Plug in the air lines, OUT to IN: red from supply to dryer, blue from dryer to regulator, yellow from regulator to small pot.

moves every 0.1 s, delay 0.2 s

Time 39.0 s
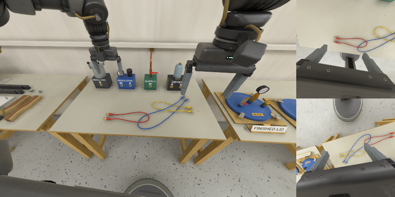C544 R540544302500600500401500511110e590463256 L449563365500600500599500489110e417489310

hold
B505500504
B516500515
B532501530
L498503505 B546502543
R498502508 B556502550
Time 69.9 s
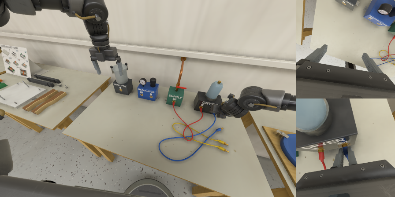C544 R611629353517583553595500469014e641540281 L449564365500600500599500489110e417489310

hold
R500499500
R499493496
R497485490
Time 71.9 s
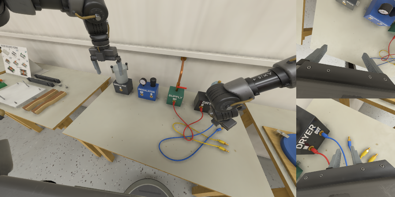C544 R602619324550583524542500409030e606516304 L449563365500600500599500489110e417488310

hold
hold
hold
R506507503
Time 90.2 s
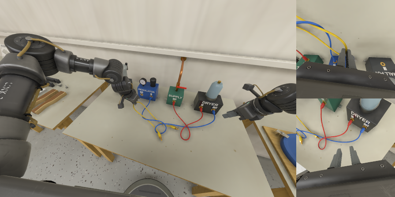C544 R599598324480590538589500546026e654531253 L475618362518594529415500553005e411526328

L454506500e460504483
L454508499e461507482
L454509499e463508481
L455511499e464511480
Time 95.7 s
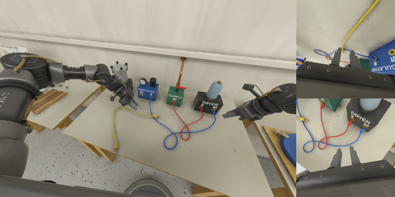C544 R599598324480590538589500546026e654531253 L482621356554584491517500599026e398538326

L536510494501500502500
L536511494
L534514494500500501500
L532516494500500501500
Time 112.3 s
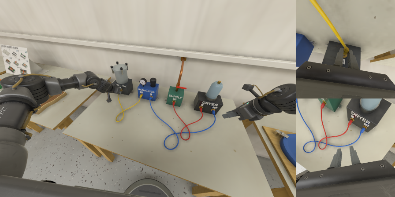C544 R599598324480590538589500546026e654531253 L439629406518577561404500529015e386554320

L504499513
L504499515
L503499513
R501501502 L504499512
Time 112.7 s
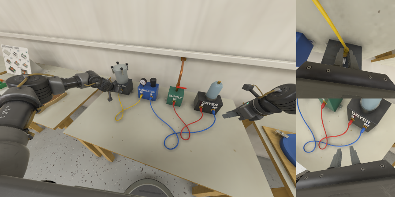C544 R599598324480590538589500546026e654531254 L440630409519577561404500529015e389555322

L503500508
R501502503 L501500504502500500500
L500500500
L500500498501500500500
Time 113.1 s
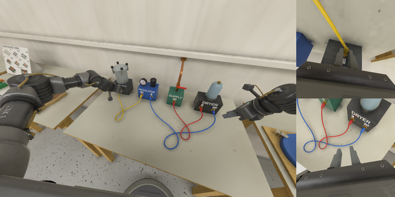C544 R599598324480590538589500546026e654531253 L440629409518577561404499529015e390555323

R500500501 L499500497
L500500498500500499500
hold
R499499500 L500500498
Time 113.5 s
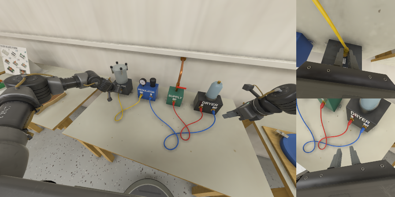C544 R599598324480590538589500546026e654531253 L440629407518577562404499529015e388554321

hold
L499500498500500500516
R500500499 L499500498
L499500499
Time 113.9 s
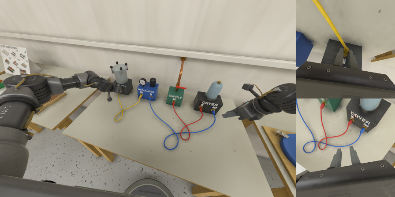C544 R599598324480590538589500546026e654530253 L440629407518577562404500529015e387555321

hold
R500500499 L502500501
hold
L500496497
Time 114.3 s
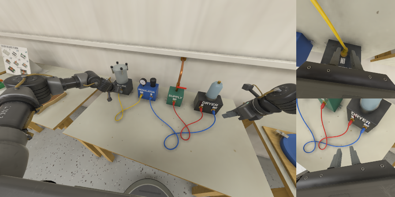C544 R599598324480590538589500546026e654531253 L440629408518577562404500529031e388555321

L496487490
L493478480e482482490
L491472470e476478485
L489470463e471482481
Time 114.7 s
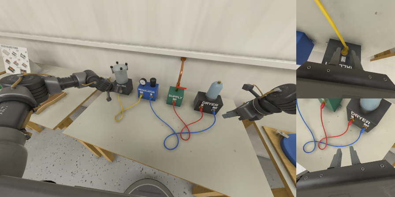C544 R599598324480590538589500546026e654531253 L439626405518577562404500529031e386554320

L487469458e469484476
L487471459e472483476
L487478462
L490483470
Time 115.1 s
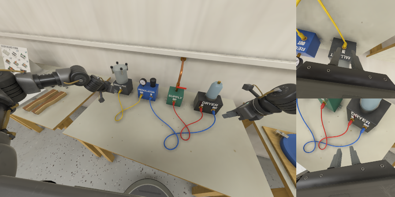C544 R599598324480590538589500546026e654530253 L435614390518576562404499529031e375546312

L493489478
L496494487
L498498494
hold
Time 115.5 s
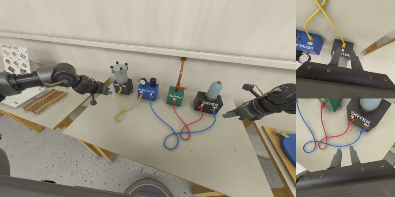C544 R599598324480590538589500546026e654530253 L431608378518576562404499529031e366541304

hold
hold
hold
hold
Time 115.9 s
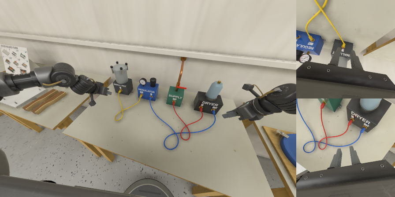C544 R599598324480590538589500546026e654530253 L431607378518577562404500529031e366541303

hold
hold
hold
hold
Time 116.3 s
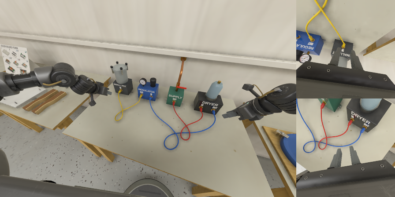C544 R599598324480590538589500546026e654530253 L431608378518577562404500529031e366541303

done
